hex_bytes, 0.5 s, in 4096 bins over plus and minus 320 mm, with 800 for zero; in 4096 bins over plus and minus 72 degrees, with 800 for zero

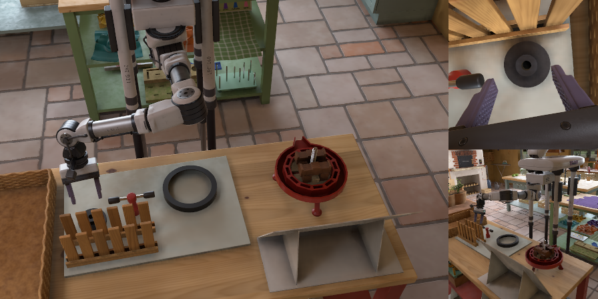R -426 1315 987, 9 94 -32, -96 0 -29, 70. Base. Camera 1439, 0 74 67, 100 0 0

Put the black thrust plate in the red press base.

7A480F9038008008005D1800800800
